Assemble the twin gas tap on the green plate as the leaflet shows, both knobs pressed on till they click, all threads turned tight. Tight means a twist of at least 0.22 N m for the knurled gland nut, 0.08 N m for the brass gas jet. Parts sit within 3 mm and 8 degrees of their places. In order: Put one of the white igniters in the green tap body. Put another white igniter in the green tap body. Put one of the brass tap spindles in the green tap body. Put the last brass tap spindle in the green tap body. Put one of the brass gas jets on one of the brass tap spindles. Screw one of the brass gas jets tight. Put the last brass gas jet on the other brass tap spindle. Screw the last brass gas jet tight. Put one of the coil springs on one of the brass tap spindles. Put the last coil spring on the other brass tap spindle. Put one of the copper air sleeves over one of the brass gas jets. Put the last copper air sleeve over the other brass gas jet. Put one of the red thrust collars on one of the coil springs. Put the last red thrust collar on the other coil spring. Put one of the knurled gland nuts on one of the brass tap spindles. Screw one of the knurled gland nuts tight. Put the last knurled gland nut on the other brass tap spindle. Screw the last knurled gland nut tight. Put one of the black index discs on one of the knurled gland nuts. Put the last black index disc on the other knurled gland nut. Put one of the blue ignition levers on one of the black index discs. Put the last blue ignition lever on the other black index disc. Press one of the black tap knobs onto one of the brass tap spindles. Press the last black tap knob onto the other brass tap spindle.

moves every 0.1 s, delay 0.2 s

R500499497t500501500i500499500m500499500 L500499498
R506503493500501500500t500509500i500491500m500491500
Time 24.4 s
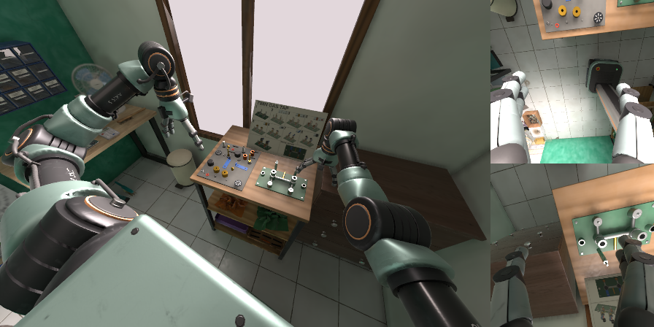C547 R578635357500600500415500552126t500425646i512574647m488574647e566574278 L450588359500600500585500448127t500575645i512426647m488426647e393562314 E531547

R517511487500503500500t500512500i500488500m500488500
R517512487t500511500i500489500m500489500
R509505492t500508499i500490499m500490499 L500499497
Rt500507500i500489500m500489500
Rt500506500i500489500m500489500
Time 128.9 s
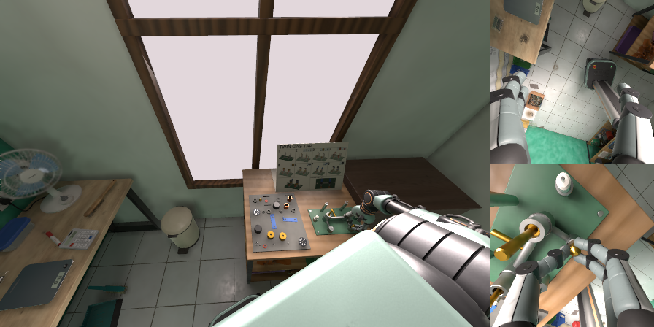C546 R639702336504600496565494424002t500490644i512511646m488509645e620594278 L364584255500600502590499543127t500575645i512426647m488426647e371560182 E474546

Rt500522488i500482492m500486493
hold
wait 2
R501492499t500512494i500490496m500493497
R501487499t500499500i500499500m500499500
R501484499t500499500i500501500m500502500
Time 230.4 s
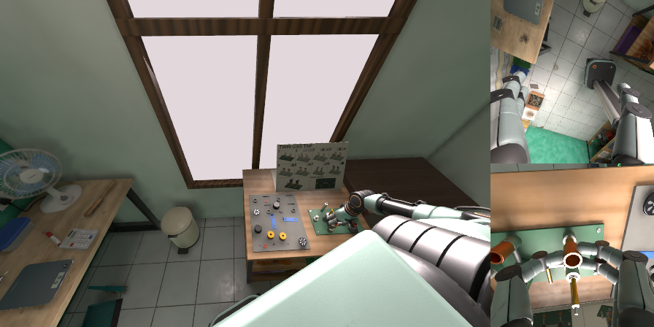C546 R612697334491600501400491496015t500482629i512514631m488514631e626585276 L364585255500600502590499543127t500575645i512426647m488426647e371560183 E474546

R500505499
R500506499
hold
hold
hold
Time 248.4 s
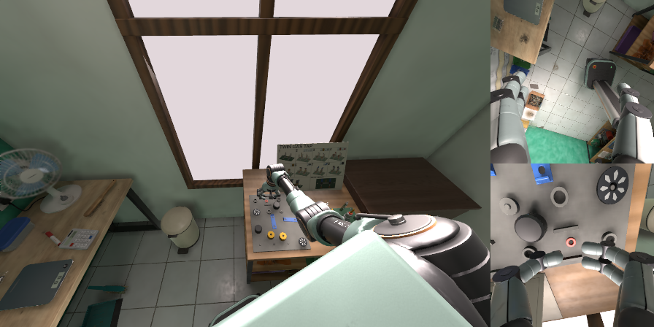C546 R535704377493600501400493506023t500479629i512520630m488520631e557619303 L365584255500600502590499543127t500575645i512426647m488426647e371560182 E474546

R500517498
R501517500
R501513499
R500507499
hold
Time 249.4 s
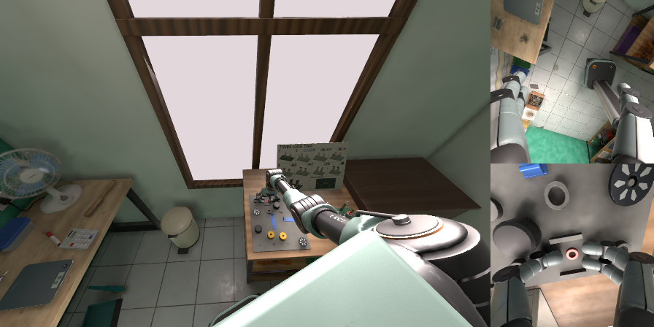C546 R535713377493600501400493506021t500480629i512518630m488518631e553616308 L365584255500600502590499543127t500575645i512426647m488426647e371560182 E474546

Ri500495500m500495500
Rt500503500i500495500m500495500
Rt500503500i500495500m500495500
Rt500504500i500495500m500495500
Rt500499500i500499500m500499500
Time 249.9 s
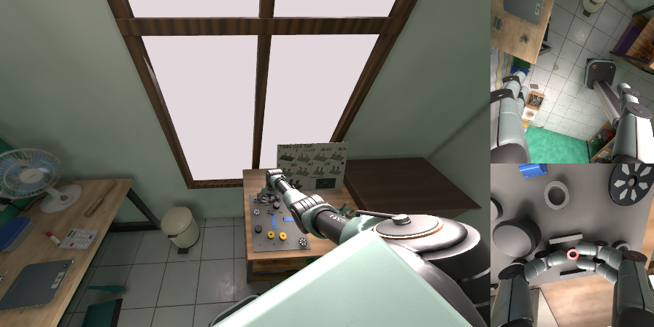C546 R535713377493600501400493506010t500485629i512512631m488512631e553616308 L365584255500600502590499543127t500575645i512426647m488426647e371560182 E474546

Rt500501498i500499498m500498498
Rt500504497i500497497m500497497
Rt500506497i500496497m500496497
Rt500505498i500496498
R501497499t500506498i500495498m500495498
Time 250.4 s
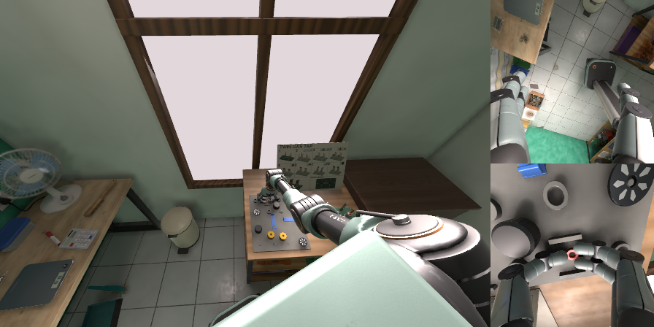C546 R534713376493600500400493506007t500486629i512510630m488510630e553616308 L365585255500600502590499543127t500575645i512426647m488426647e371560182 E474546

R501494499
R502490499
R501486499
R501484499
R501482500
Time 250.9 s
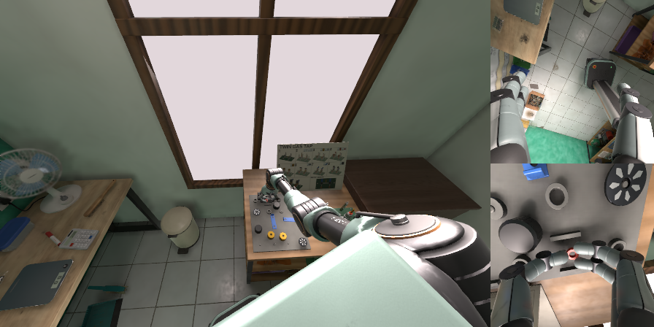C546 R534709376493600501400493505006t500486629i512510631m488510631e555618305 L365584255500600502590499543127t500575645i512426647m488426647e371560182 E474546

R502486499
R501490499
R501495499
hold
hold
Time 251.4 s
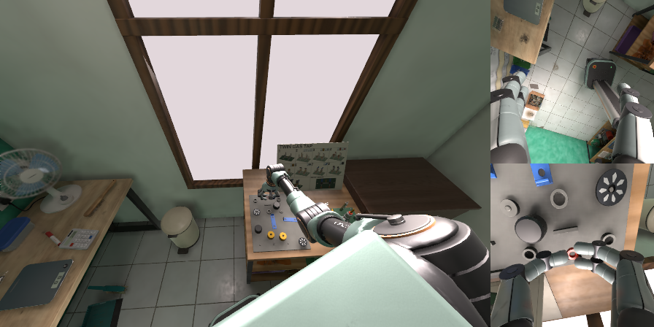C546 R534703376493600501400493506006t500486629i512510631m488510631e558620303 L365584255500600502590499543127t500575645i512426647m488426647e371560182 E474546

hold
R512498496
R525496491
R539493485
R548488482500499500500
R553484481
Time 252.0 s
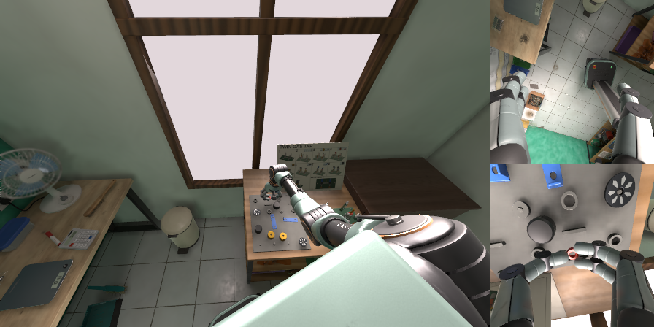C546 R540702374493600501400493506006t500486629i512510631m488510631e563621300 L365585255500600502590499543127t500575645i512426647m488426647e372560182 E474546

R553482481499499500500
R554480481499499500500
R553479481
R552481481500499500500
R553482480500498500500
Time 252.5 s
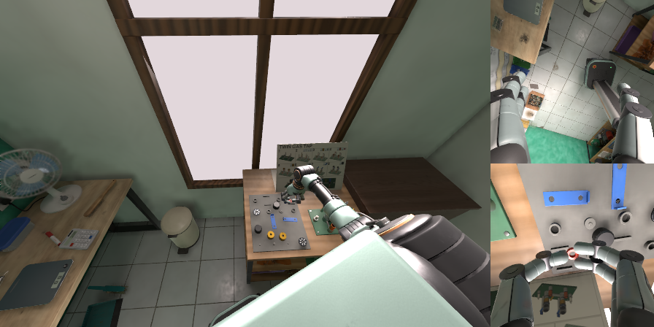C546 R567694365494600500400494504006t500486629i512510631m488510631e590618289 L365584255500600502590499543127t500575645i512426647m488426647e371560182 E474546

R554484480
R555486480
R550491482499499501500
R543495484
R533499488500499500500
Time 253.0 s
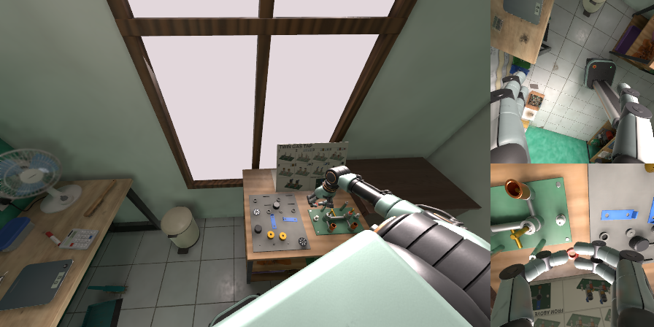C546 R596685354494600500400494502006t500486630i512510631m488510631e618595283 L365584255500600502590499543127t500575645i512426647m488426647e371560182 E474546

R522500491
R512500495
hold
hold
hold
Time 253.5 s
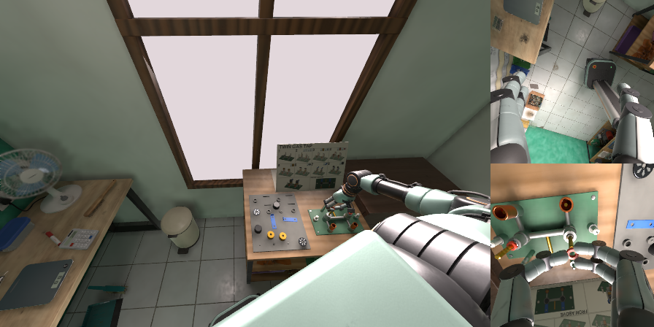C546 R612684349493600500400493500006t500486630i512510631m488510631e625581284 L364584255500600502590499543127t500575645i512426647m488426647e371560183 E474546

hold
hold
R499499498
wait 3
R500502498
R500505498
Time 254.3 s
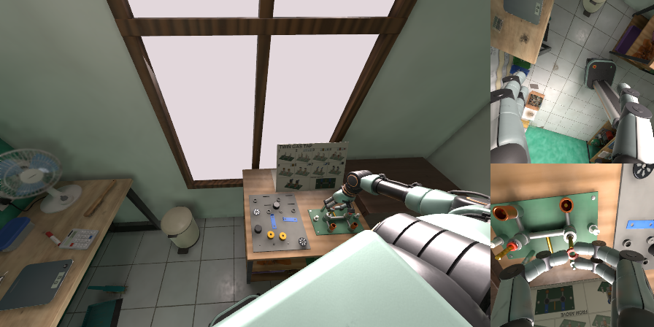C546 R612684349493600500400493500006t500486630i512510631m488510631e625581284 L365584255500600502590499543127t500575645i512426647m488426647e371560182 E474546

R500505498
R500504498
R500504499
R500504499
R500503499
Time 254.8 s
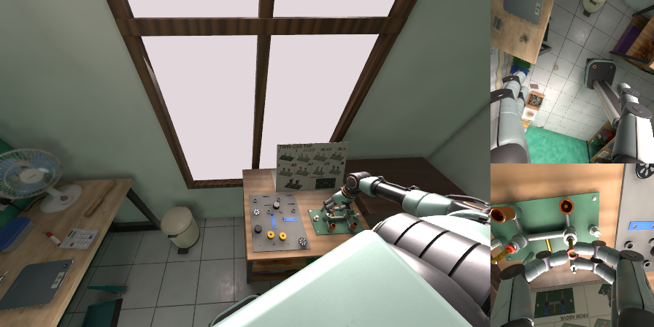C546 R612686348493600500400493500006t500486630i512510631m488510631e624584283 L365584255500600502590499543127t500575645i512426647m488426647e371560182 E474546

hold
hold
hold
R501504499
R501510499
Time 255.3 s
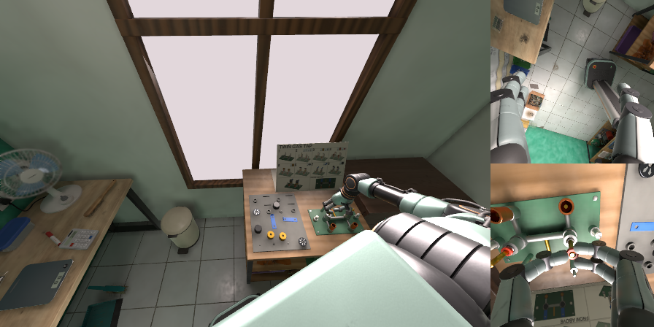C546 R612688348493600500400493500006t500486630i512510631m488510631e623587282 L365584255500600502590499543127t500575645i512426647m488426647e371560182 E474546

R500515499
R500517499
R500513499
R500508499
R500503499
